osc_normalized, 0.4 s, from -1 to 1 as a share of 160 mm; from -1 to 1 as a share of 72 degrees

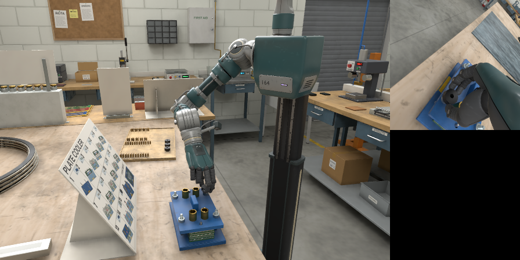R 464 -6 89, 2 1 -100, 39 92 2, 25, tips 15 29 123, 24 71 126, 7 69 125, -10 40 62, -21 40 56. Base. Camera 1042 529 545, -67 -67 -32, -71 71 0

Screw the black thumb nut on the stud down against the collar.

[0.004, 0.008, -0.001, -0.011, -0.018, 0.551, 0.51, 0.001, -0.001, 0.006, -0.006, -0.006, 0.001, -0.004, -0.009, 0.006, 0.001, -0.001, 0.029, -0.002, -0.006, 0.024, 0.000, 0.000, 0.000]
